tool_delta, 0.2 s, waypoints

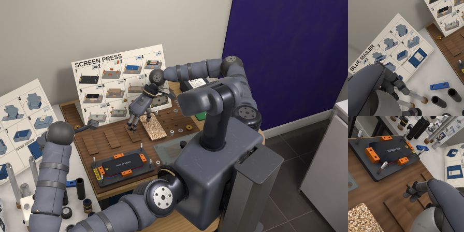R -53 1243 1260, -2 100 -1, -66 -2 -75, 79, tips 15 -1 124, 24 93 126, 6 93 125, -10 40 66, -21 39 60. L -286 990 846, 1 100 0, 54 0 -84, 14, tips 15 -27 124, 15 -67 125, 6 -43 74, -10 -40 66, -21 -39 60. Base. Camera 1311, 5 68 73, 100 -7 0

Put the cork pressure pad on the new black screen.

R488457499501498526501t500499500i500500500m500500500r500500500l500501500 L500500500500500501500t500500500i500500500m500500500l501500500 B500500500
